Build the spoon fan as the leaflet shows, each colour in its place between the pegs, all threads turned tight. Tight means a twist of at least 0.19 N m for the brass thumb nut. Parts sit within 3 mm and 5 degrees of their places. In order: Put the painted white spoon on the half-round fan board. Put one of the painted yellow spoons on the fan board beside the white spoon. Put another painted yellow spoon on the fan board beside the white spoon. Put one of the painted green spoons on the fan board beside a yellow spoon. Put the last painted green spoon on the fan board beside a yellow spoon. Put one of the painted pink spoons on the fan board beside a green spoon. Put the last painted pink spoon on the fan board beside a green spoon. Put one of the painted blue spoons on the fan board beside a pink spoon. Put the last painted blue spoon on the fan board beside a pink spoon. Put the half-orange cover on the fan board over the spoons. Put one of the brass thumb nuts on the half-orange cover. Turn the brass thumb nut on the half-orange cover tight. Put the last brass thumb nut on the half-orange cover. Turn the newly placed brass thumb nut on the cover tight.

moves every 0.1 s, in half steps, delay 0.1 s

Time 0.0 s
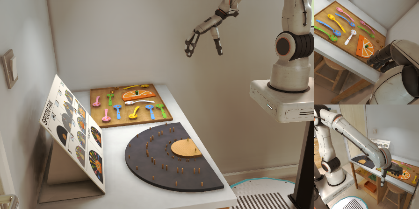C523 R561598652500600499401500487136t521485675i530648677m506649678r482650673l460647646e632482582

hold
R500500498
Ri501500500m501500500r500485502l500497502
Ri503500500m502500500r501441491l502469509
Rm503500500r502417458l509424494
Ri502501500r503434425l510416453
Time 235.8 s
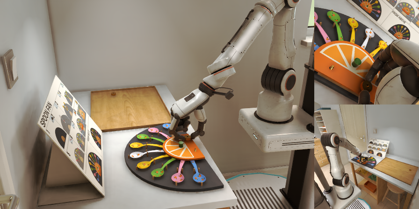C523 R529646512501600500402501478010t524542654i525586657m509562605r486557594l469556585e627521575

Rt501506498i501494497
R500498502500512500500m500500495r500500496l501501496
R502498502500536500500t501506499i501494498m500500495r500500496l501501496
R502498502500556502500r500500496
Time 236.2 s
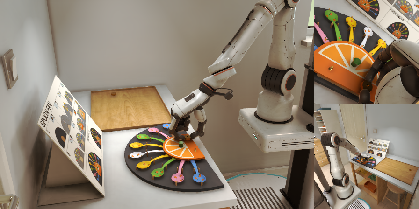C523 R529646512501600500401501485008t524544654i526585656m509562600r486557589l470557580e626521574

R502498502500564502500m500500496r499501496l500501497
R502498500500576500500m500500496r499501496l500501497
R502500500502588498500
R502500500502598498500m500500496r500501497l500501497
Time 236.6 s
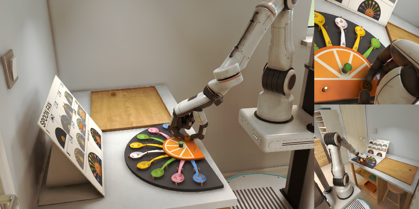C523 R529646513500600499408500538008t524544655i526585657m509562594r486558583l470558575e622522568

R502500500502602498500
R502500500502604498500m500501497r500502498l500501498
R502500500502604498500
R502500500502582498500t501506497m500502499r499502499
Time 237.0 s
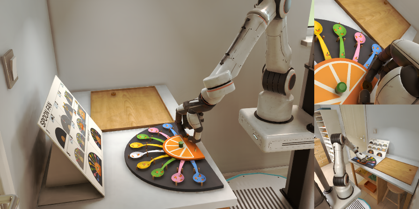C523 R530646512499600499461500592008t524544655i526584657m509563590r486559581l469559573e609528553

R500500500500552498500t501505498i500495498m500501499
R500500500500522498500t501502499i500498499r500500499
R500500500500492498500t500499500i501500500m500499501r501499500
R500500502500454498500i500501500m500499501
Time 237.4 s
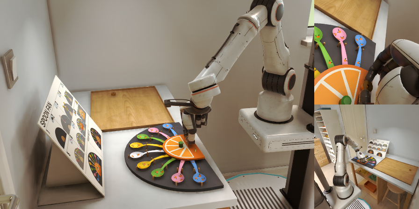C523 R530646512499600500491500600009t523544654i525585657m509564589r486560580l469559573e601533546

R498498502500416498500t500498501i500501500
R500498502500398500500t500497500i499502500
R500498502500396500500t500496500i500503500
R500498502500396500500i500503500
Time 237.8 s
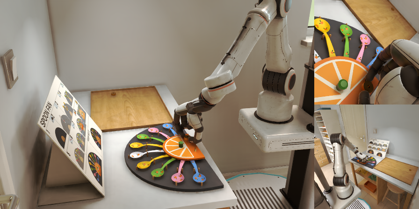C523 R529646512501600500435501576013t523541655i525587657m509563590r487559580l469559572e610527554

R500498502498400502500t500499500i500503500
R502498504498408502500t500502500
R502498504498418502500
R502498502498428500500t501504500i500499500m500499512r499498510l501496510
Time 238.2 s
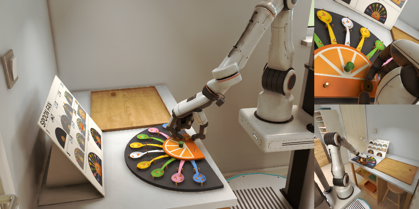C523 R529646512501600501401501514015t524540655i525590656m509563590r487559580l469559572e622522569

R500498502498446500500t501506500i500496500m500499516r499498514l501496512
R499496504496470502500i500496500
R501496504496492502500t500499500i500495501
R500498502498512500500t500500499i500500499m499500500
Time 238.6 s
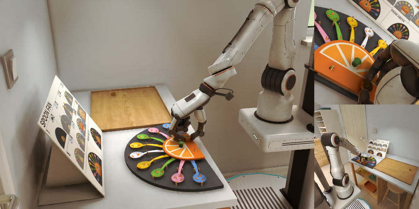C523 R529646512500600501402500480009t525544655i525587657m509562605r486557594l470555584e626521574

R500500502500538498500t500503498i500498498m500500497r500500497l501501498
R502500502500564500500t501506497i501496497m500499495r500500496l501501496
R502498500500578502500t501505498m500500495r500500496
R500498500500586500500t501506499i501495499m500500495r500500496l501501496
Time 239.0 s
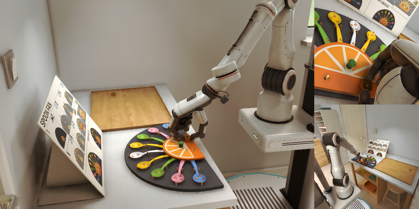C523 R529646513500600500402500522008t524544654i525586656m509561601r486557590l470556581e623522569

R500498500500596500500m500500496r500500496
R502498500502602500500t501507498m500500496r500501496l500501497
R502500500502604498500t502507497m500500496r500501496l500500497
R502502500501604496500m500500496r500501496l500501497
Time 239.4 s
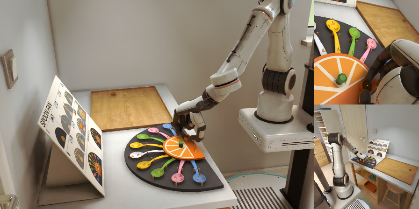C523 R530646512499600499436500577008t523544655i526585656m509562596r486558586l470558577e614525559

R502500500499598496500m500500496r500501496l500501497
R502502500500572498500
R502502502501534496500t503506498m500501497r500501497l500501498
R504500501501512496500
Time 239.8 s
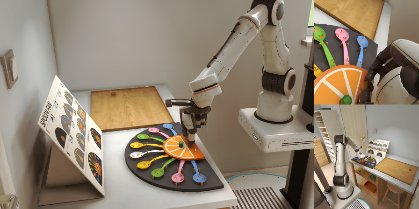C523 R530646512499600500491500600007t524545654i526586656m509562591r486559581l469559574e602533546

R504500501500504498500m500502498r499502498
hold
hold
R502498502500500500500
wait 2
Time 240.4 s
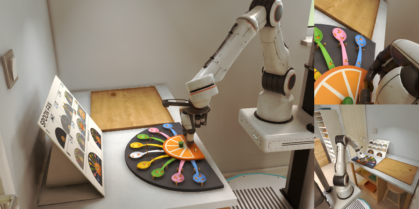C523 R530646512500600500494500600008t524545654i526585656m509564589r485560579l469559573e600534545

hold
R502498502
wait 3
Rt502503499i500497498
Rt500501500i500499500
Rt500499500i500501500
Rt500498500i500501500r501500500l499500500
Rt500498500i500502500
Rt500497500i500502500
Rt500496500i500504500
R500498502t500498500i500504500m500499502r499499501l501499501
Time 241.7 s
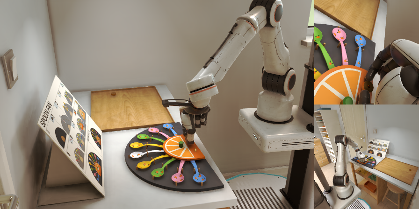C523 R530646512500600500494500600013t524542654i525589657m509564589r487560579l468559573e600534545

Ri499503500m500499508r499499505l501500502
Rm500497510r499498505l501498504
R502498502500498500500m500498510r500498510l502497508
R504500501500492500500m500500508l501499504
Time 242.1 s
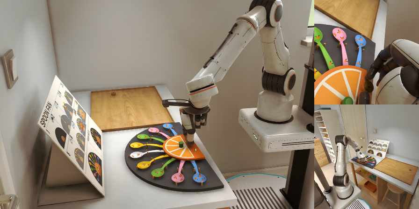C523 R530646512500600500494500600015t524540654i525592657m509561598r486558585l469558576e600534545

R506500503500478500500r500500506l501500502
R504498503500444500500m500501503r500500503l500500502
R502496502498414500500r500500502
R500496502498400500500l500500502
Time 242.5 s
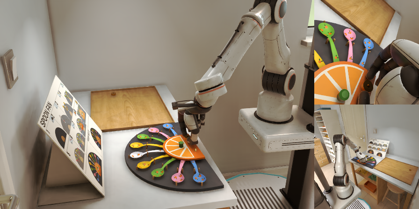C523 R530646512501600500465500594016t524540654i525593656m509562604r486557593l469556581e604531548

R500496502500398502500l501500502
R500496500500400502500
R502498500498400502500l501499502
R500498502498404502500
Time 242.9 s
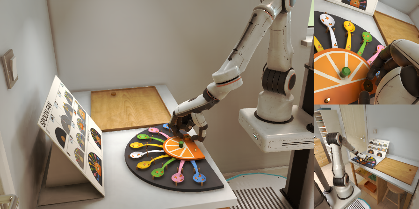C523 R530646512501600501409501542016t524540654i525593657m509562605r486557593l470556583e617524563

R502496502498410502500
R502496502496438501500
R500496502496468501500
R498496502498488502500
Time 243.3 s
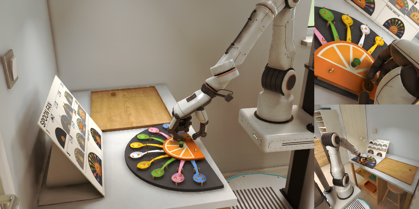C523 R530646512501600501401501487016t524540654i525593657m509562605r486557593l470555584e626521573

hold
hold
hold
R499500504
R497500504
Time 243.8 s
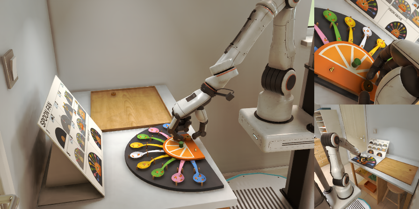C523 R530646512500600500401500484016t524540654i525593657m509562605r486557593l470555584e627521574

R497504504
R498508502
R500498502
hold
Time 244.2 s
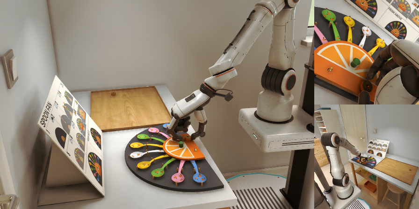C523 R529647512500600500401500484015t524540654i525592656m509562605r486557593l470555584e626521574

hold
hold
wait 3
R504498501
Rt500503501i500497500
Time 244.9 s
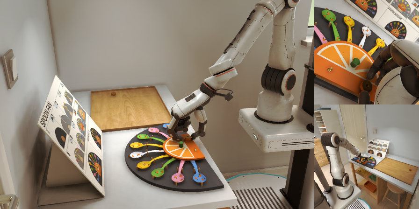C523 R529646512500600500401500484016t524540654i525593657m509562605r486557593l470555584e626521574

R504496499t500505501i500495500
Rt500504500i500495500
R500498502t500503500i500495500
Rt500500499i500497499
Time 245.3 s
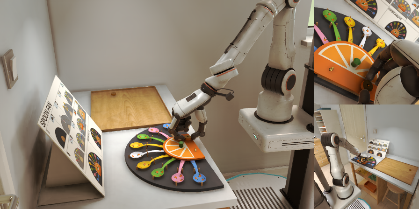C523 R530646512500600500401500484010t524544655i525589657m509562605r486557593l470555584e627521574

Rt501506497i502492496m500500497r500501497l500501497
Rt502512494i503487493m500500495r500500496l501500496
Rt502514494i503486493r500500496l501501496
Rt501515494i502485493m500500495r500500496l501501496
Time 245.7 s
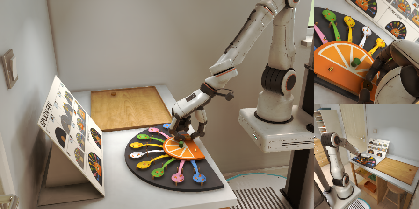C523 R529646512500600500401500485007t525545654i526586656m509562601r486557590l470556581e626521574

R502498502500506500500t501515494i502485493m500500496r500500496
R502498502500512500500m500500496r500501496l500501497
R502498502498516500500m500500496r500501496l500501497
R502498502498520500500
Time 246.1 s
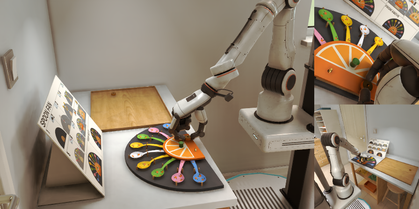C523 R529646512500600500400500491006t525546654i525586656m509562596r486558585l470558577e626521574

R502498502500524500500m500500496r500501496l500501497
R502498502500526500500
R502498502500528500500m500501497r499501497l500501498
R502498502500528500500t503512495i502487494m500502498r499502498
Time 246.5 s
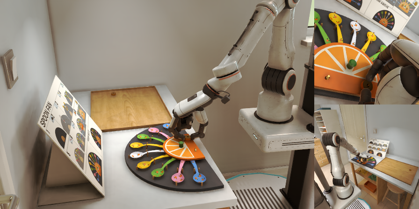C523 R530646512500600500400500510006t523547654i525585656m509562591r486559581l469559573e625521572

R502498502502526500500t504511496i502488495m500502498l500501499
R502498502502528500500t504506498i501493497m500501498r500502499
R502498502500528500500t504507498i501492497m500500499
R502498502500526500500t505509497i502490496
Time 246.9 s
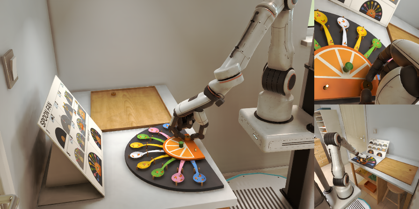C523 R530646512500600500405500530008t522546654i525586656m509564588r486561579l469560572e622522568

R502500502500520500500t505511496i502489495
R502500502500514500500t505512495i502487493m500500501
R502500502500510500500t505514495i502486493
R502500502500510500500t505515494i503485492
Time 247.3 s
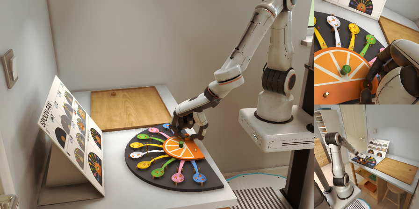C523 R530646512500600500409500542007t522546654i525586656m509564589r486561579l469560572e620523566

R500498502500500500500
hold
hold
hold
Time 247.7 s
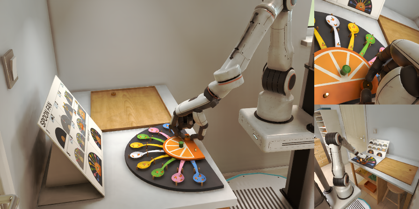C523 R530646512500600500410500543007t522546654i526585656m509564589r486561579l469560572e620523565

hold
R502498502500512500500
R502498502500522500500
R502498502500526500500t506514494
R502498502500526502500
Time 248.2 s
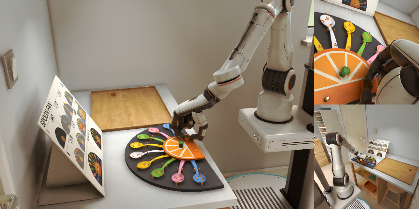C523 R530646512500600499414501552007t521547654i526585656m509564589r486561579l469560572e618523564

R502498502500516502500
hold
R500498502
Rt508515495
R500498502500502500500t506511496i501489495
Rt502504499i500496499
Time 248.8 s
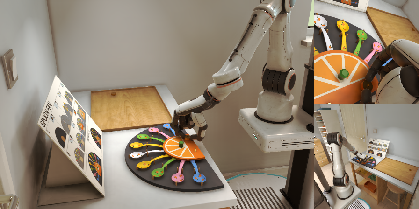C523 R530646512500600499419500559007t522546654i526585656m509564589r486561579l469560572e617524561

Rt500499500i500501500
Rt500499500
R502500502t500499500i500502500
Rt501498500i500502500
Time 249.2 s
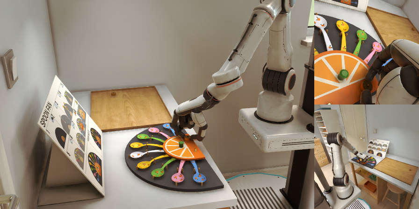C523 R530646512500600499420500560010t521544654i526587657m509564589r486561579l469560572e617524561

Rt501496500i500504499
hold
Rt500499500i499503500m500499502r500499502l500499502
Rt501500500m500499508l501497506
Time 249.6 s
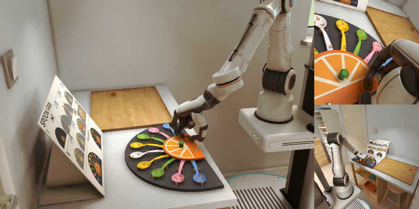C523 R530646512500600500420500560015t522541654i526591656m509564589r486561579l469560572e617524561

Rt502500501m500499508r500497508l501498504
Rm500500509r500498506l501498507
Rm500499508l500500504
Rt501500500m499499506r500500503l500500504
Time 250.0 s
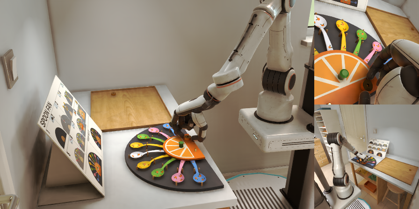C523 R530646512500600500420500560016t523541655i525592656m509563598r486558586l469557578e617524561

Rm499499504r500500503
Rt500498500i499502500m500500502r500500503l501500502
R500496502t500498500r500500503l501499502
R500494502r500500503
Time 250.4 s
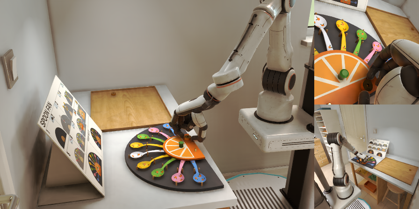C523 R530646512500600500420500560016t524540655i524593656m509562605r486558590l469557582e617524561

R500490502r500500503
R500488502l501499501
R500480502
R499472506t500499500i500501500
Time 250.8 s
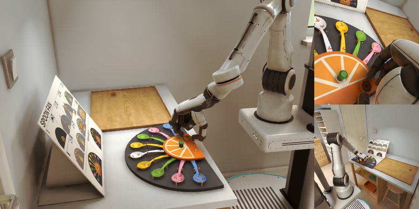C523 R530645512500600500420500560018t524539655i524594656m509562605r486558594l470556584e617524562

R482464531500506500500
R463464559500510500500
R452478579500512498500
R445492588502514500500
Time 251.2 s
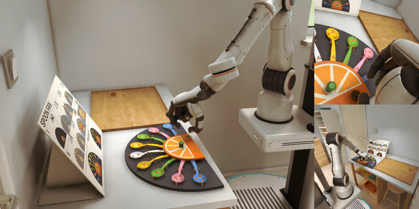C523 R526638518500600499422500563019t524538655i524595656m509562605r486558594l470555585e619523566

R443500590502514502500
R441500592502514502500
R442500594502514502500
R443500592502514502500
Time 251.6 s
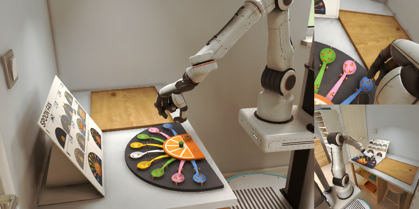C523 R513637537501600499429501570020t524538655i524595656m509562605r486558594l470555585e616523568

R441498592502514502500
R441498592502514502500
R441500592502514504500
R444500594502514504500
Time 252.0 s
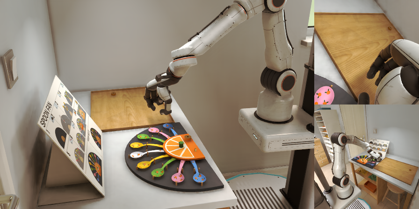C523 R500637557501600499436502577020t524538655i524595656m509562606r486558594l470555585e609524570

R444500594502514502500
R443500590502514502500
R443500590502514502500
R441498592502514504500
